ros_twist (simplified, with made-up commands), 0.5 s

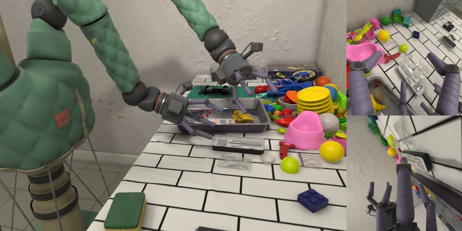R 630 15 76, 93 4 -37, -37 -2 -93, 78. L 745 46 137, 53 -62 -57, -32 -77 55, 102. Camera 720 -664 399, -27 88 -39, 96 26 -7

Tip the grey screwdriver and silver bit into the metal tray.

right_twist: {linear: {x: 0.048, y: 0.004, z: -0.064}, angular: {x: 0.00, y: -0.22, z: -0.12}}
right_gripper: {position: 0.078}
left_twist: {linear: {x: -0.004, y: -0.026, z: -0.021}, angular: {x: 0.00, y: 0.00, z: -0.39}}
left_gripper: {position: 0.102}
